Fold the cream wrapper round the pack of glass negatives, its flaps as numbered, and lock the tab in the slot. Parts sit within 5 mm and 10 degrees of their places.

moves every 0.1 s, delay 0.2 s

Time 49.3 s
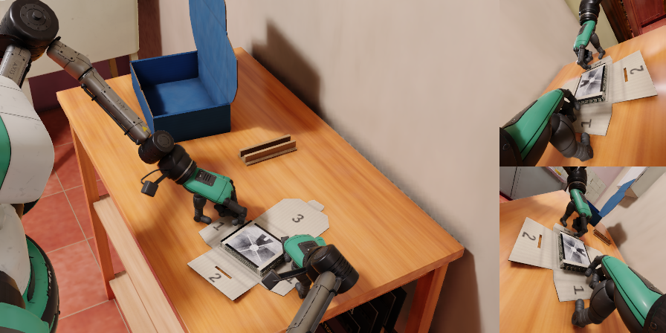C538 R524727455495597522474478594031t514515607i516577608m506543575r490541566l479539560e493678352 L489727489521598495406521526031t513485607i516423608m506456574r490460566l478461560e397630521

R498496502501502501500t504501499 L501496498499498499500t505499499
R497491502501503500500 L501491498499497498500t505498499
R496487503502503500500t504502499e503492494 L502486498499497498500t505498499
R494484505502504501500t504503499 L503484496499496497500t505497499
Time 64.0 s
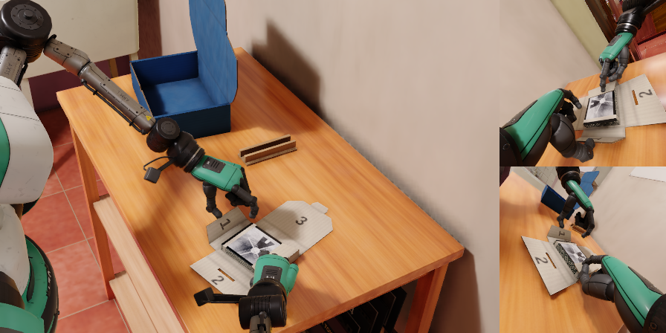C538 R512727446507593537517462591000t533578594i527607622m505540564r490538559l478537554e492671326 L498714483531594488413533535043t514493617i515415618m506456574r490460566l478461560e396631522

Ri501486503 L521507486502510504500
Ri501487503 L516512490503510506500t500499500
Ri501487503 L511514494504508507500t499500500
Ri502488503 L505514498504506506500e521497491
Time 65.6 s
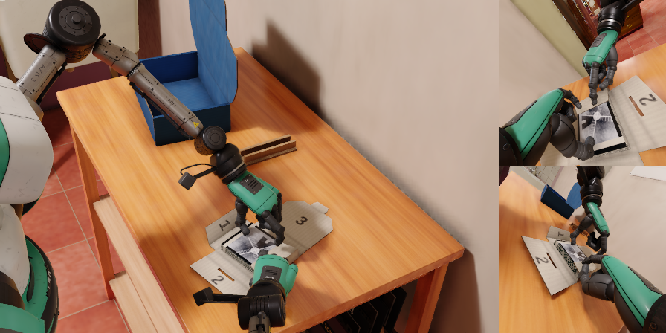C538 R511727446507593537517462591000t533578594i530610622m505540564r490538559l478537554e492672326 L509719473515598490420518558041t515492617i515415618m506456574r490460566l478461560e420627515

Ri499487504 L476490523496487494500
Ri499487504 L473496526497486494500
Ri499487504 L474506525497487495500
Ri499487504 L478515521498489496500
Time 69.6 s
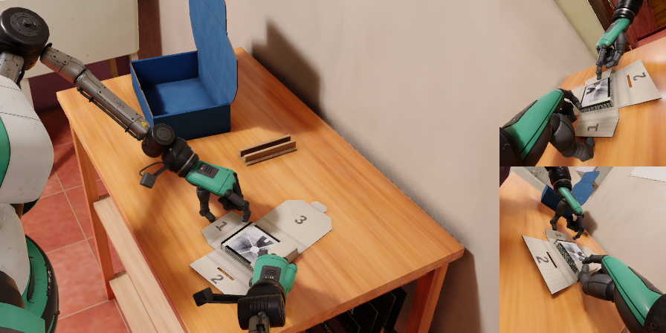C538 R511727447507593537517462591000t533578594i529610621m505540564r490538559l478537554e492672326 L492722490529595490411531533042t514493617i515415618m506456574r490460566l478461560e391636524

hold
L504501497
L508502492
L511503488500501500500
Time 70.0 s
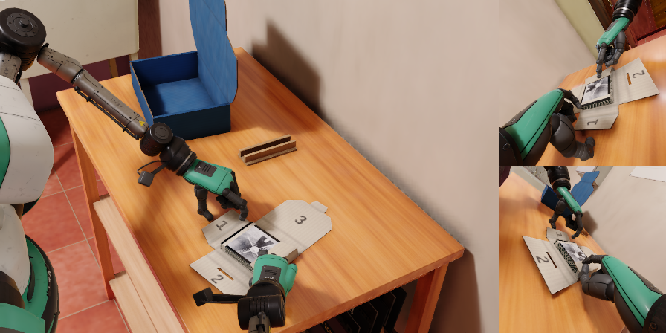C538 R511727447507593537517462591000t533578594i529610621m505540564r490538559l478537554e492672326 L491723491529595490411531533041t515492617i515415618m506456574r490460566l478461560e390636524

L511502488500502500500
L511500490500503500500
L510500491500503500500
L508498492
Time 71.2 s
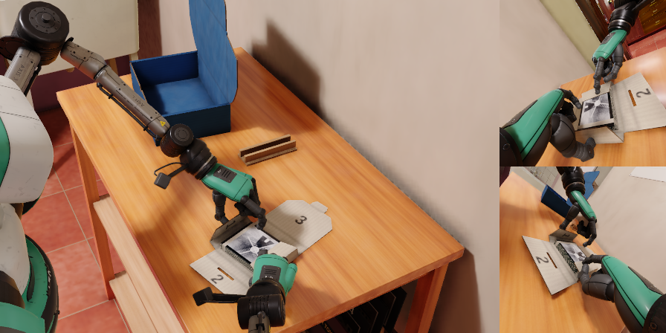C538 R511727447507593537517462591000t533578594i529609621m505540564r490538559l478537554e492672326 L501718481527596488414529541043t515493617i515415618m506456574r490460566l478461560e404632521

hold
hold
Lt500497500
hold
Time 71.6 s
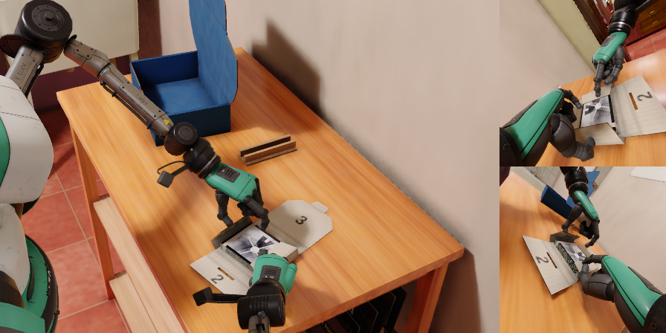C538 R511727447507593537517462591000t533578594i529609621m505540564r490538559l478537554e492672326 L502718480526596487414529542042t515492617i515415618m506456574r490460566l478461560e405631521

L503502499502500505500
Ri499483505 L504503498505501510500
L506503496507500512500t500498499
Ri500484505 L506503497507500511500
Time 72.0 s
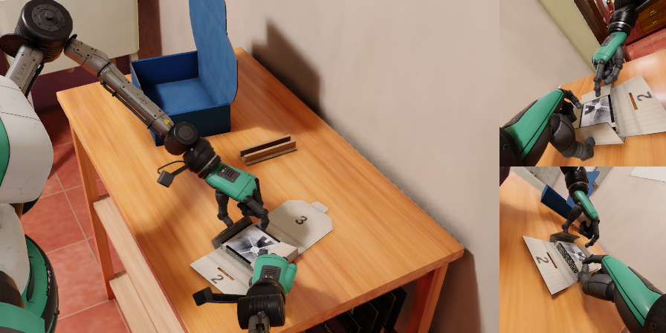C538 R511727447507593537517462591000t533578594i528609621m505540564r490538559l478537554e492672326 L502718480523597488413526543041t515491617i515415618m506456574r490460566l478461560e407629519

L499502503502500503500
L492502510496500494500
Ri499483505 L489507511493500488500t500499500
L492511508493500488500
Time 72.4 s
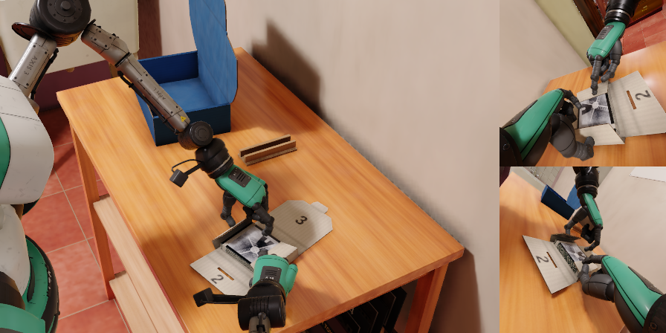C538 R511727447506592537517462591000t533578594i529611621m505540564r490538559l478537554e492672326 L502719479511599495412512545040t515491616i515415618m506456574r490460566l478461560e417618511

L498512502496500492500
Ri499484504 L503509497t501501501
Ri499485504 L506504495500500501500
L506501494500500502500
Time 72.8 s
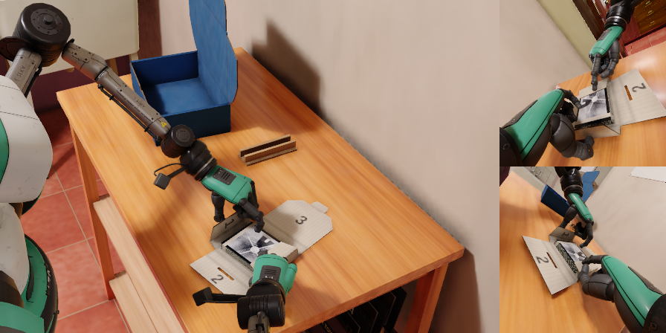C538 R511727447507593537517462591000t533578594i529610622m505540564r490538559l478537554e492672326 L499722482526596487414529543040t514490616i515415618m506456574r490460566l478461560e403634522

Ri500485503 L507499494501500503500
L507498494502500504500t503497500
Ri501486503 L507499494502499504500t504496500
Ri501486504 L507501494501499504500t504495500
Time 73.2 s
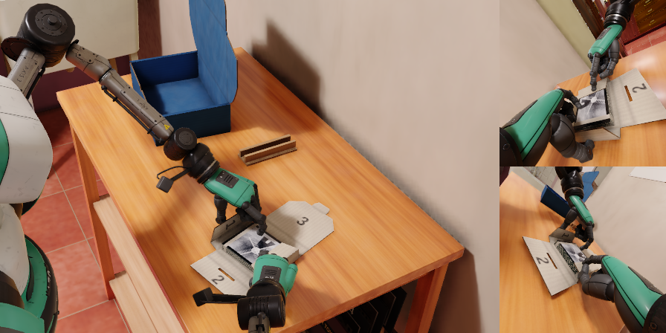C538 R511727447507592538517462591000t533578594i527608622m505540564r490538559l478537554e492672326 L501722480524596488414526544044t513494617i515415618m506456574r490460566l478461560e406632521

Ri502487504 L505502496t504495499
L504502498500500501500t504496499
L502502499t504497499
Ri502488503
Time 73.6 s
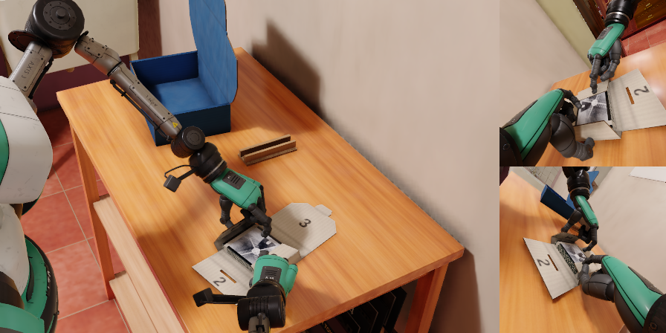C538 R511727446507592537517462591000t533578594i528608622m505540564r490538559l478537554e492672326 L503721478519598491413521544041t514492617i515415618m506456574r490460566l478461560e412626517

hold
Ri502489503 Lt503499500
hold
hold
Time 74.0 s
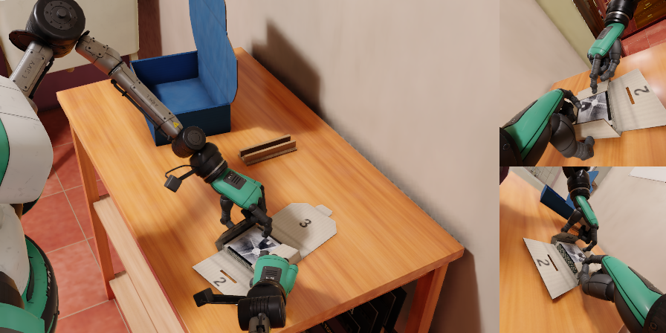C538 R512727446507592538517462591000t533578594i528608622m505540564r490538559l478537554e492672326 L503721478518598491413521544040t515490616i515415618m506456574r490460566l478461560e413626517

L503501498500500500500t503499500
L504499497500501500500
Ri502490503 L505499496
L505500496t503499500
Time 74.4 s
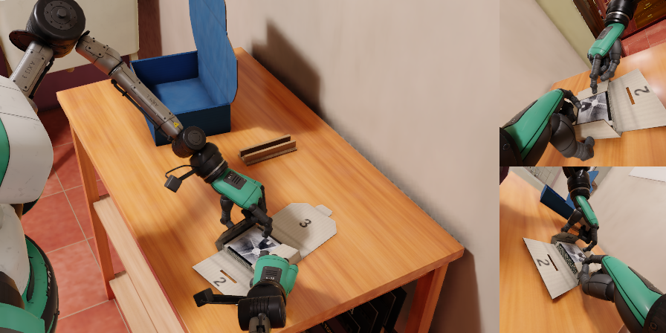C538 R512727446507592537518462591000t533578594i528608622m505540564r490538559l478537554e492672326 L503721478518598491413521544041t515491617i515415618m506456574r490460566l478461560e413626517

Ri503490503 L505502496
Ri503490503 L504503496
R499509500i503491503 L504504496
R500507499 L504505496
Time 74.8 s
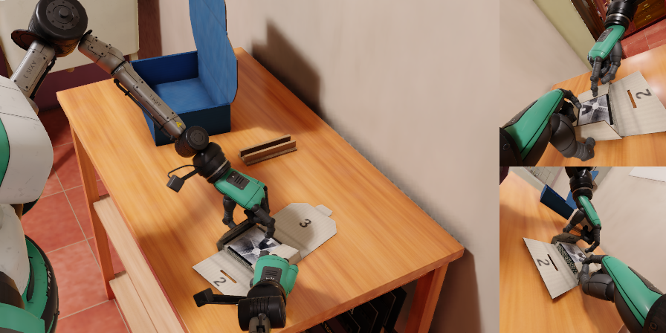C538 R512727446507592537518462591000t533578594i528608622m505540564r490538559l478537554e492672326 L504720477518598491413520545042t516492617i515415618m506456574r490460566l478461560e414625516

R500507499i503491503 L504505496
R500507499i502491503 L503505497
R500508499i502492503 Lt502498501
R501508499
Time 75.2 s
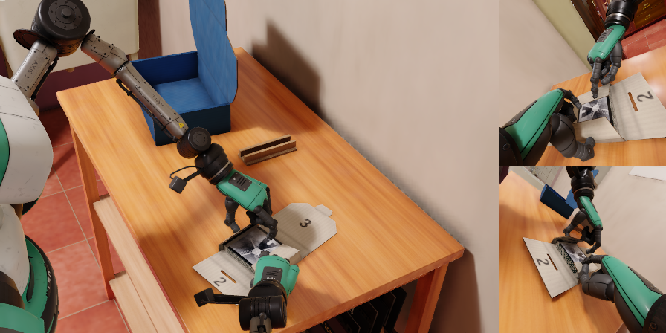C538 R512727446507593537518463591000t533578594i529609622m505540564r490538559l478537554e492672325 L505720476518598491413520545042t516492617i515415618m506456574r490460566l478461560e416625515

hold
Ri502492503
Ri501492502 Lt503496500
Ri501493502
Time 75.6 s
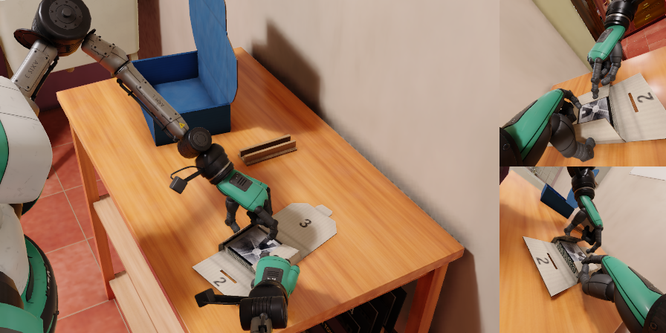C538 R512727446507593536517463591000t533578594i530610622m505540564r490538559l478537554e492671325 L505719476518598492413520545043t515493617i515415618m506456574r490460566l478461560e416624515

R500507500 L502506498
R501506499i500491503 L503506498
R502506498 L503506497
R502506498 L503506497
R502506498 L503506497t502497500
R502506498i500491502 L503506497
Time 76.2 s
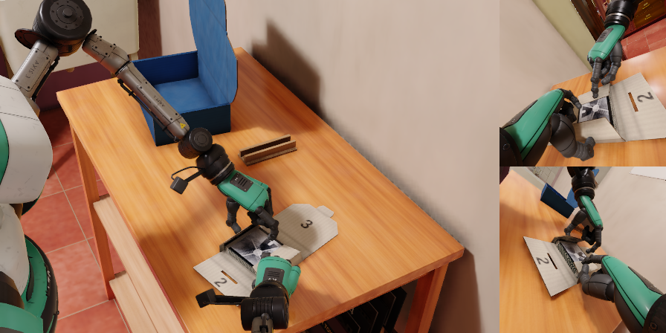C538 R513727445507593536517463591000t533578594i530610622m505540564r490538559l478537554e492671325 L506720475518598492413520545041t515492617i515415618m506456574r490460566l478461560e417624515

R502506498 L503506497
Ri500492502 L503506497
Ri500492503
Ri500493503
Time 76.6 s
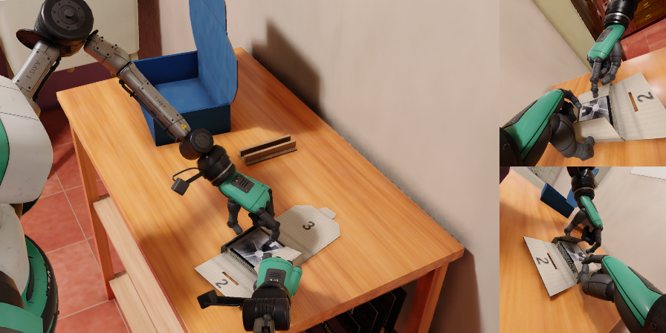C538 R513727444507593536517463591000t533578594i529609621m505540564r490538559l478537554e492670325 L506720475518598491413520545040t515491617i515415618m506456574r490460566l478461560e418624514

Ri500492503
Ri500493502 L502505499
R500507500 L503500497499502500500
R500508500 L504496496499505500500t503498500
L508495494500508500500t503498500
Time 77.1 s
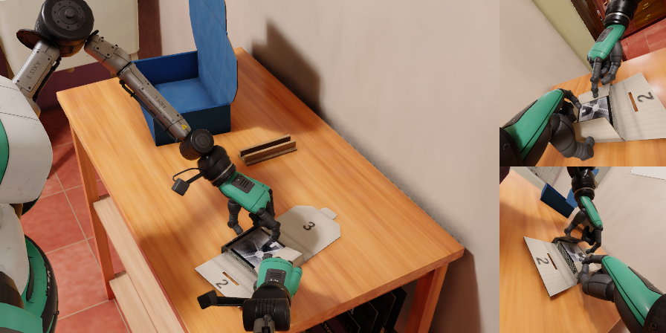C538 R513727444507593536517463591000t533578594i529609622m505540564r490538559l478537554e492670325 L507720475518598491413520546040t515491617i515415618m506456574r490460566l478461560e418624514

L510496493500509501500
L511500493501509502500
L511502494501507502500t502494499
Ri503493503 L509505494500506501500
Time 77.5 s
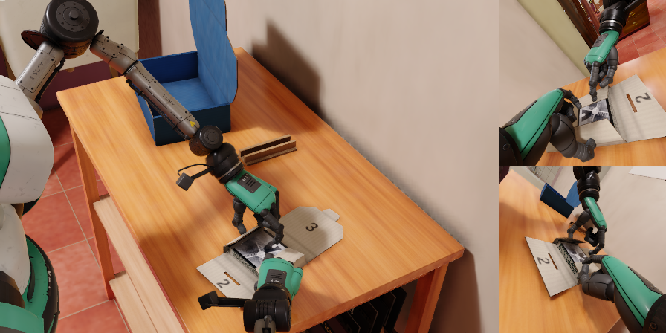C538 R514727444507593536517463591000t533578594i527609621m505540564r490538559l478537554e492670324 L509718473515598490419518555044t515495618i515415618m506456574r490460566l478461560e420625514

Ri504495502 L506507495499504500500t502492498
Ri504495502 L504508496499503500500t501491498
Ri505497501 L504508497t501490498
L504508497t500490498
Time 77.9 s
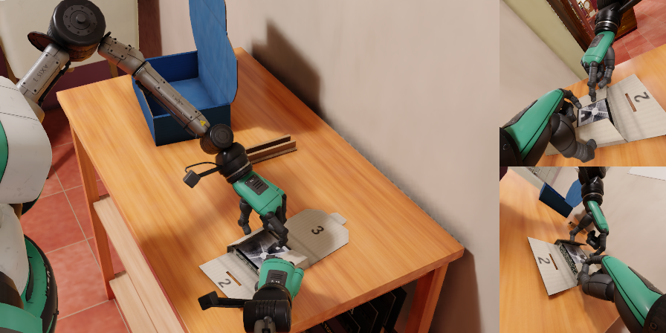C538 R514727444507593536518463591000t533578594i525607622m505540564r490538559l478537554e492670324 L511719472513599490423516562045t516495618i515415618m506456574r490460566l478461560e424626512

Ri506498501 Lt500490497
Ri506498501 Lt500491497
Ri507498501 Lt500492498
Ri507497501
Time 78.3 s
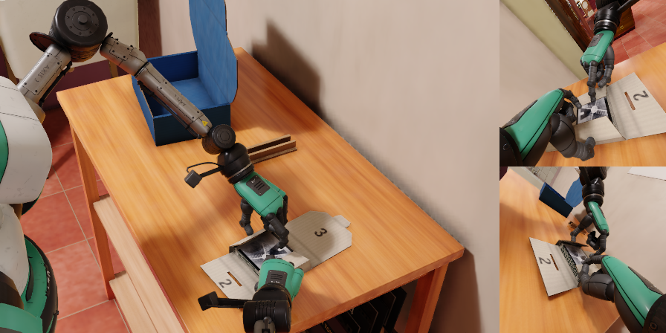C538 R514727444507593536518463591000t533578594i525608622m505540564r490538559l478537554e492670324 L511719472512599491423515562041t516492617i515415618m506456574r490460566l478461560e425626512

hold
Lt501498500
R499505502
R501503500i504498501 L500502501t501498501
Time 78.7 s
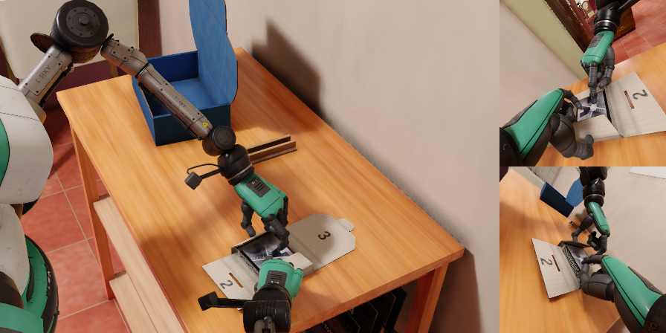C538 R514727444507593536518464591000t533578594i530609622m505540564r490538559l478537554e492670324 L512720471513599490424516562038t515489615i515415618m506456574r490460566l478461560e425627512

R503500499 L499500503t501498502
R503493499i503499500 L497499504
R502485498498500500500t499499501i501496501 L496499506t501500501
R505473492497504500500i498499500 L494500511498497497500
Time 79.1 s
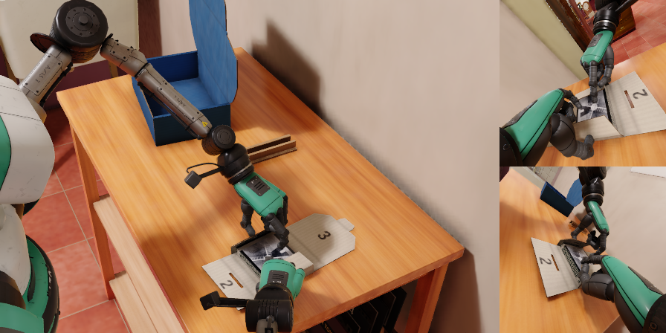C538 R514727443506594535518465592000t533578594i532610622m505540564r490538559l478537554e492670324 L511719472513599489424517562038t516489616i515415618m506456574r490460566l478461560e424627513

R511467482496508500500i496502499 L492501515496494494500t500501501
R520475473496505501500 L491501514495494494500t499502500
R526490468497498501500i498502499 L493501511496496495500
R529509470499494501500
